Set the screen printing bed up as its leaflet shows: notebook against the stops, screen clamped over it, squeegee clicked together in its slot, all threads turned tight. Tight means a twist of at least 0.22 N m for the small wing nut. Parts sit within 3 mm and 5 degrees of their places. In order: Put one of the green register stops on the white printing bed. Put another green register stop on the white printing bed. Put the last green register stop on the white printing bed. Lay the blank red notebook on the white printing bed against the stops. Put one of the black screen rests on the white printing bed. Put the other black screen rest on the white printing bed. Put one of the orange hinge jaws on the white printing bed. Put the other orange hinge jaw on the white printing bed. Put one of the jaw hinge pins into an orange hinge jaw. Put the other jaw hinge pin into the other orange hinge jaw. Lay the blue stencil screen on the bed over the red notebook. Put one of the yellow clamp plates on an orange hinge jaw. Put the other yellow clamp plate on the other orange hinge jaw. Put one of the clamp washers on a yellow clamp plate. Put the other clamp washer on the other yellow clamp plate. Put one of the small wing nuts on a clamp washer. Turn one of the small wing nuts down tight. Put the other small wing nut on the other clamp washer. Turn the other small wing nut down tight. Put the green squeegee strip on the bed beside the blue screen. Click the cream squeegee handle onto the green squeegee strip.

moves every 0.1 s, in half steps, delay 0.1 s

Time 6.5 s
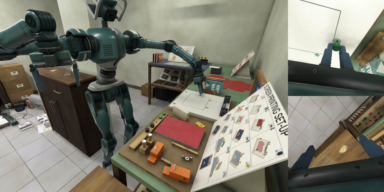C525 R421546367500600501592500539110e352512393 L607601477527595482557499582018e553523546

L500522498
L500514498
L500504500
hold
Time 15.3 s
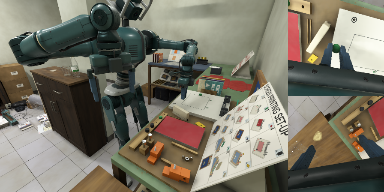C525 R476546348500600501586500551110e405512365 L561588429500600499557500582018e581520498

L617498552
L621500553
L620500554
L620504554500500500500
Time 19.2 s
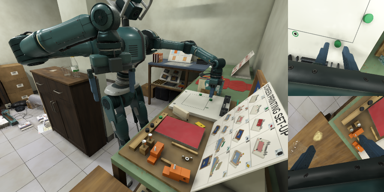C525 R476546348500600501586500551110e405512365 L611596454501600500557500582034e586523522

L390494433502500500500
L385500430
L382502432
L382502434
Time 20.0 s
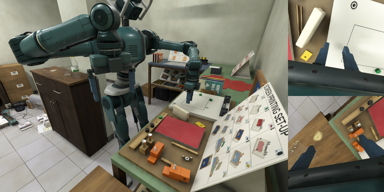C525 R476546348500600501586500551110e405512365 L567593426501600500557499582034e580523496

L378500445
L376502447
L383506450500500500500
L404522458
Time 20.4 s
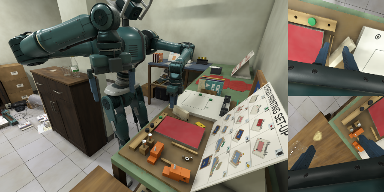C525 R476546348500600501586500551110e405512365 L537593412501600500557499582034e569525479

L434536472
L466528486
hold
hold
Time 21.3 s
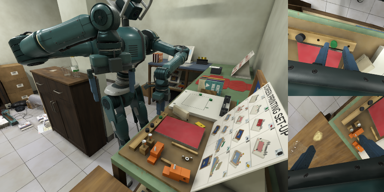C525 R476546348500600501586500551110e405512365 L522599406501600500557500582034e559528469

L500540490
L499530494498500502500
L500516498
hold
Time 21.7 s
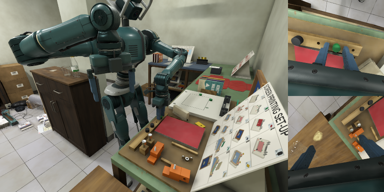C525 R476546348500600501586500551110e404512365 L521606404500600500557500582034e556532468

hold
L500500500500500500466
hold
hold
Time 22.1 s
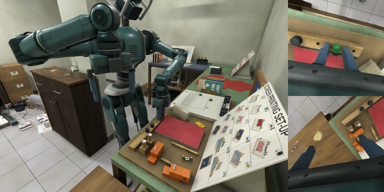C525 R476546348500600501586500551110e404512365 L522607404500600499557501582033e557533468

hold
hold
hold
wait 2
L500482500
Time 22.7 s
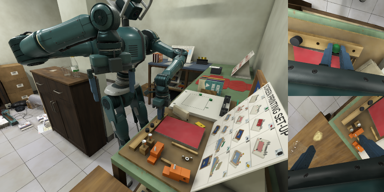C525 R476546348500600501586500551110e405512365 L522607404500600499557501582018e557533468

L504460503
L527432509
L554414518
L584430528
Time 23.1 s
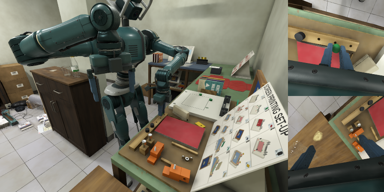C525 R476546348500600501586500551110e404512365 L524598404500600499557501582018e560528469

L607456536
L619482540
L623492539
L623498539
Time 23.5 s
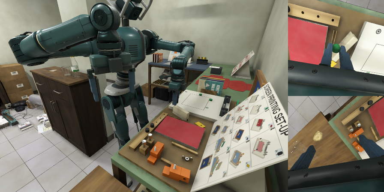C525 R476546348500600501586500551110e404512365 L545588412500600499557501582018e572521482

L623500539
L621502538
L621504536
L621512536
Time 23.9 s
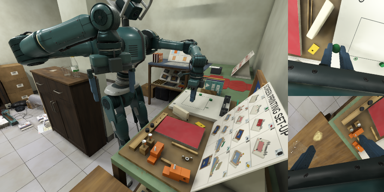C525 R476546348500600501586500551110e404512365 L572588421500600499557501582018e579521495

L614526535
L586544528
L552556516
L523540506
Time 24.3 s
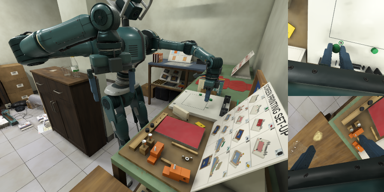C525 R476546348500600501586500551110e404512365 L595593428499600500557500582018e581523501

hold
hold
hold
L499514504
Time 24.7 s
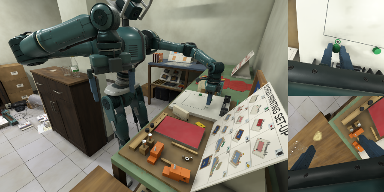C525 R476546348500600501586500551110e404512365 L598598429500600500557500582018e581526500

L501528508
L501528508
L499520504
L500520500
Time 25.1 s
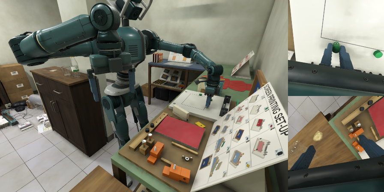C525 R476546348500600501586500551110e405512365 L598602430500600500557500582018e581528501

L500520500
hold
hold
L500502500
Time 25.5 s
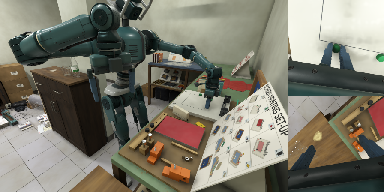C525 R476546348500600501586500551110e405512365 L598606431500600500557500582018e580529501

hold
R504504501500502500460 L500502500500500500511
R525524509502514500460
R548550517504528503460 L500498500
R569572523508542503460 L500480498500492500500
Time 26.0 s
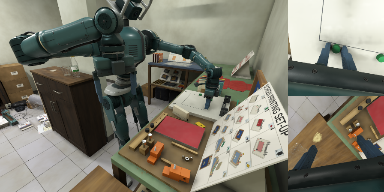C525 R478548349500600501588499547100e406512364 L598606431500600500557500582028e580529501

R582582527510552502460 L497462495500478500535
R590590531510560502460 L486462489500454500500
R590590531510564502460 L476476485502432502500
R590588531510564500460 L471484480502424502500
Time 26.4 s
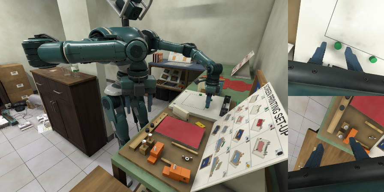C525 R497568356499600508600500506060e419513358 L596599429500600500535500594051e581527501

R590588529509564498500 L471488479500422502500
R590590529509562496500e571526491 L472492477500420502500
R586592528509558496500e572526495 L473496479500420502500
R567586520505546495500e555532500 L473498481500420500500
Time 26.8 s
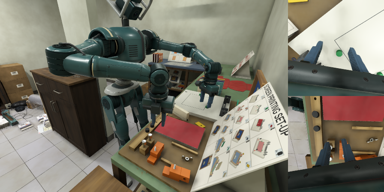C525 R516588363505599514592501460025e436518355 L590597424499600500477500597064e580526498

R543572512503530494500e536532503 L473498481500420500500
R520542504503516496500 L473496481500420502500
R506514499500506498500 L475496481498422502500
L475496481498420502500
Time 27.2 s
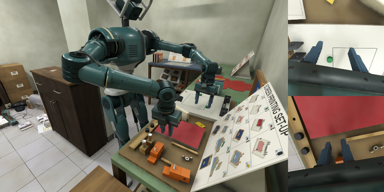C525 R524600365510598516582501443024e446524355 L584596420499600499427500568064e578527494

L475496481498420502500
L475496481500420500500
L477498482500420500500
L477498482498420500500
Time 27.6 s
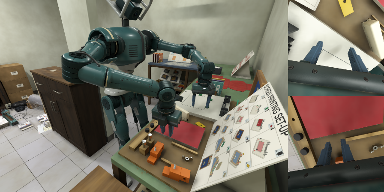C525 R524600365510598515582500443024e445524355 L579596416500600497401500515064e577527492

L477498482498420500500
L477496482498420500500
L477498482498420500500
L475498483498420500500
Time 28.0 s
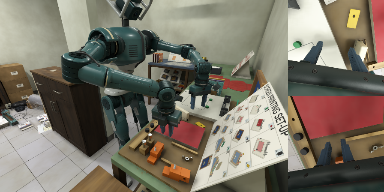C525 R524600365510598515582500443024e445524355 L574595412502600496410501457064e575528488

L477498484498420500500
L477496482500422500500
L477496482500420500500
L477496482500420498500
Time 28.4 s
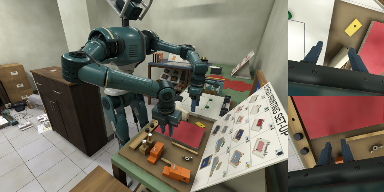C525 R524600365510598515582500443024e445524355 L569594408505600498449500414064e572528484

L475498481498420498500
L473498481498420498500
L473498481500420498500
L473498481500420498500
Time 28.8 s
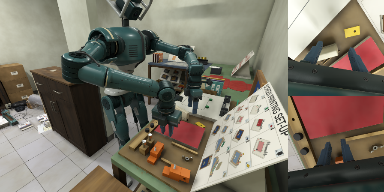C525 R524600365510598515582500443024e445524355 L563594404507600500506500400064e568529478

L473498481500420500500
L471502480500420500500
L469508480500422498500
L477518484500434498500
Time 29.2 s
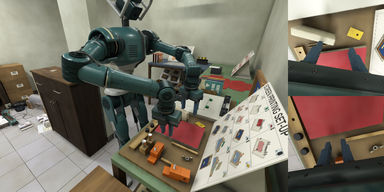C525 R524600365510598515582500443024e445524355 L557594400506600505561500421064e562530472

L486524489500450500500
L493518495500472500500
hold
hold
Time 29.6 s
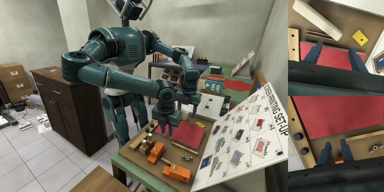C525 R524600365510598515582500443024e445524355 L554598398505600507582500443064e557532468

hold
hold
hold
L502500500
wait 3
R502516502 L500516500
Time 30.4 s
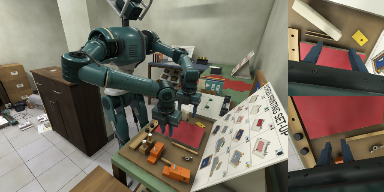C525 R524600365510598515582500443024e445524355 L555598398505600507582500443064e557532468

R503534505 L500532498
R503538507 L501538496
R501532504500498502500 L501532496500498502500
R500526502 L498524498
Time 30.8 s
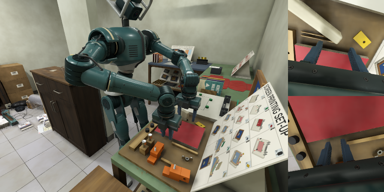C525 R525606366510598515582500443024e447526355 L555604397505600507582500443064e555535467

R500522502500500500500 L498520498
R503512505 L497514495
R507504507 L494506491
R508500512 L494500491
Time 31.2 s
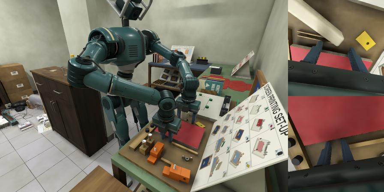C525 R525610367510598515582501443024e448528356 L554608396504600507582501443064e553537466

R508500512 L494500491
L494500491
hold
hold
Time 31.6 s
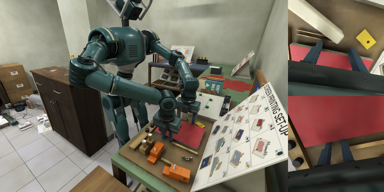C525 R525611368509599514582501443024e449528356 L554608396505600508582501443064e550537465

R506486509 L491490492
R506470509 L491474492
R508444510500498500500 L493450493493500503500
R508420512498498502500 L491430494491500504500
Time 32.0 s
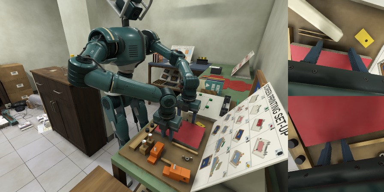C525 R525607368509599514582501443024e449527356 L554604395505600508582500443064e551536465

R501410504495500503500 L500420500491498504500
R495420503495500505500 L497428504493498505500
R489452506495500505500 L491458506495500505500
R484486511 L484492511497500504500
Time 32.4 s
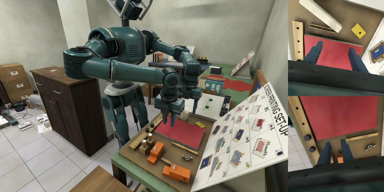C525 R526589369506599510583501444024e448521355 L553589395502600501582499443064e559529468

R488500508498500502500
L495504503500500502500
hold
hold
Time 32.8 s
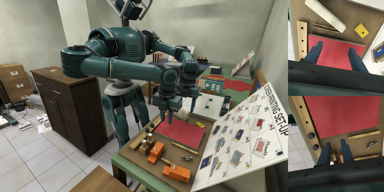C525 R524589370505600508582501443024e447520355 L551589396500600500582500443064e561529470

hold
B500505500
B501514500
B502522500
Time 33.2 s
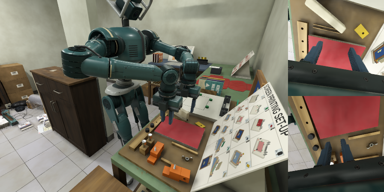C525 R524589371505599509582501443024e447520355 L551589397500600500582500443064e561530471

B503524500
R500500502 B503522500
Re498494500 B502516500
hold
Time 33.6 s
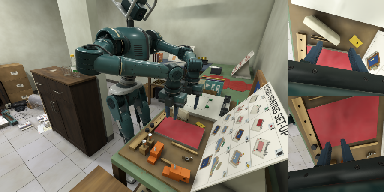C525 R531589379505600509583501444024e453520362 L558589405500600500582500443064e567530478

hold
hold
hold
hold
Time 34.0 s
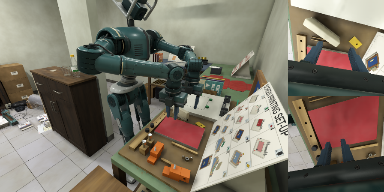C525 R531589379505599509582501443024e454519364 L558589405500600500582500443064e568529479

hold
hold
R500498500 L500498500
R501492508500506500500 L506492503500506500500
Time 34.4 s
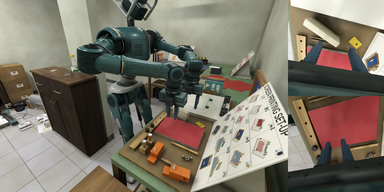C525 R531589379505599509583501444024e454519364 L558589405500600500582500443064e568529479

R503484519500512500500 L513484506500512500500
R508482532500518500500 L524482515500518500500
R514486543500522500500 L531486522500522500500
R515492550500522500500 L534490525500522500500
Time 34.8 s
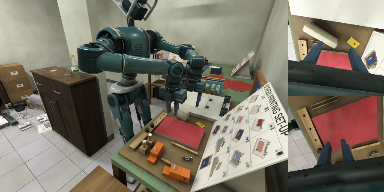C525 R533586385506599508576501435024e455518364 L562586408500600500576500435064e570528481

R515494550500522500500 L532494524500522500500
R517496550500522500500 L532498524500524500500
R519498550500524500500 L534500527500524500500
R519500550500524500500 L534500525500522500500
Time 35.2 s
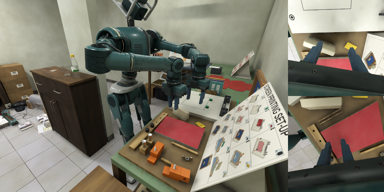C525 R536584395507600507564500423024e461519364 L569585413500600500563500423064e576527487

R519502552500522500500 L532500524500522500500
R519502550500522500500 L530500524500522500500
R521500551500522500500 L530500524500522500500
R523498551500522500500e547498513 L531500522502524500500
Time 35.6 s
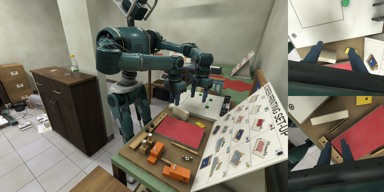C525 R540585407508600505550500413024e469520366 L576585418500600500550500413064e580527493

R523500553500524500500e548500515 L531500522502524500500
R523500551500524498500e546504516 L530500524500522500500
R523500551502522498500e545504518 L528500523500522500500
R523500551500522500500 L527500521500522500500
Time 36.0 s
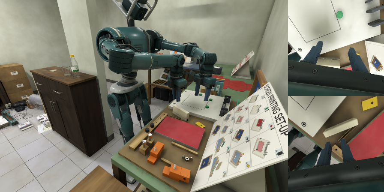C525 R545584418509599503534500406024e479520369 L583585423500600500534500406064e583526497

R525500551500524500500 L527500521500522500500
R525502551500524500500 L527500521500524500500
R528500550500522500500 L529500521500524500500
R528500550500522500500 L527500521500522500500
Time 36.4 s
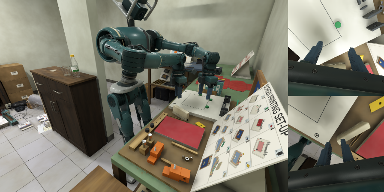C525 R550585429510600502517500402024e489521374 L588585428500600500517500401064e586526502

R529500552500524500500 L524500523500522500500
R529500550500522500500 L522500522500524500500
R529502550500522498500 L525500521500522500500
R529504550500522498500 L523502520500522500500
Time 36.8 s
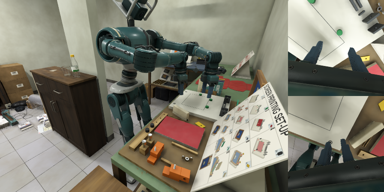C525 R556584440510600500501500400024e500523382 L594585433500600500499500400064e588525507

R529504550500524500500 L523504520500522500500
R530504548500524500500 L521506520500524500500
R532506549500522500500 L520506522500524500500
R532510547500522500500 L520508522500522500500
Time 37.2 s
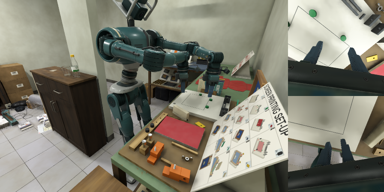C525 R562585451510600498483500401024e509524391 L598586438500600501482501402064e589525511

R532512547500522498500 L521512520500522500500
R531516544500522498500 L517516519500522500500
R531520544500522500500 L515520517500522500500
R529524540500524500500 L514524515500522500500
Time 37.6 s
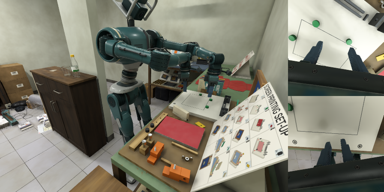C525 R569588461509600497467500406024e516527402 L602589442500600501466501406064e590526515

R528528538500524498500 L512530512500524500500
R525534531500522498500 L506534509500524500500
R522536524500522498500 L504536503500522500500
R518536515500518500500 L500536498500518500500
